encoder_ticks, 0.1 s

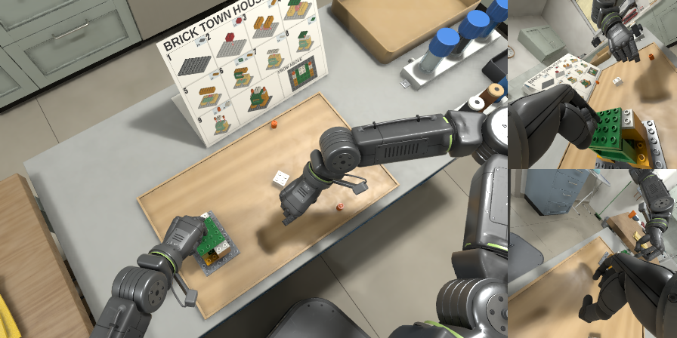R joints 96 73 -104 122 112 -54 -47, 395 -203 934, 1 -2 -100, 7 100 -2, 18, tips 13 17 91, 14 59 91, 6 36 62, -8 34 55, -18 33 50. L joints 92 36 -103 101 111 -25 -20, 510 -22 957, 2 -32 -95, -32 89 -31, 0, tips 17 -37 68, 15 -39 104, 5 -37 62, -8 -34 55, -19 -32 50. Torso joints 691. Base. Camera 323 29 1733, 25 -28 -93, -73 -68 1
3142,2880,861,3439,3325,1432,1514,18,13,17,91,14,59,91,6,36,62,-8,34,55,-18,33,50,3098,2463,876,3196,3307,1765,1825,0,17,-37,68,15,-39,104,5,-37,62,-8,-34,55,-19,-32,50,691,0,0,2048

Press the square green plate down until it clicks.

3123,3027,853,3452,3374,1365,1344,17,14,18,91,14,58,91,6,37,62,-8,34,56,-18,33,50,3094,2461,875,3194,3303,1768,1824,0,17,-37,68,14,-41,105,5,-37,62,-8,-34,55,-19,-32,50,692,0,0,2048
